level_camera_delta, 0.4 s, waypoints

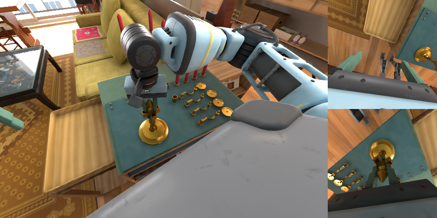R -48 334 251, 0 100 1, -100 0 -7, 25. L -370 228 94, 0 100 0, 85 0 53, 110. Base. Head -32 54. Camera 534, 0 81 59, 100 0 0

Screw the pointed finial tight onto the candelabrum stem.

R501500499500602501490 L500500500 B500500500
